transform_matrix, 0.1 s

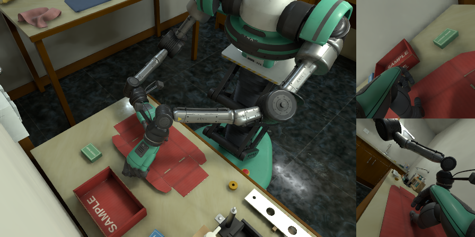R 524 -42 19, 19 63 -76, 21 73 65, 8, tips 16 37 122, 21 60 126, 4 60 125, -12 61 122, -28 63 109. L 656 -11 4, -7 1 -100, -99 9 7, 22, tips 16 -21 106, 17 -73 108, 6 -43 74, -10 -40 66, -21 -39 60. Base. Camera 931 392 794, -49 -44 -75, -68 74 1
right matrix: -0.959 0.215 0.185 0.524 0.284 0.727 0.625 -0.042 0.000 0.652 -0.758 0.019; gripper: 0.008; thumb: 0.016 0.037 0.122; index: 0.021 0.060 0.126; middle: 0.004 0.060 0.125; ring: -0.012 0.061 0.122; little: -0.028 0.063 0.109
left matrix: -0.092 -0.994 -0.065 0.656 -0.996 0.091 0.011 -0.011 -0.005 0.066 -0.998 0.004; gripper: 0.022; thumb: 0.016 -0.021 0.106; index: 0.017 -0.073 0.108; middle: 0.006 -0.043 0.074; ring: -0.010 -0.040 0.066; little: -0.021 -0.039 0.060
base: 0.000 0.000 0.000

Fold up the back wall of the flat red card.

right matrix: -0.958 0.218 0.184 0.527 0.285 0.736 0.614 -0.043 -0.002 0.641 -0.768 0.005; gripper: 0.044; thumb: 0.005 0.000 0.124; middle: 0.004 0.060 0.126; ring: -0.013 0.061 0.122
left matrix: -0.087 -0.994 -0.072 0.644 -0.996 0.086 0.011 0.006 -0.005 0.073 -0.997 -0.005; thumb: 0.016 -0.021 0.107; index: 0.016 -0.073 0.108; middle: 0.006 -0.043 0.075; ring: -0.010 -0.040 0.065
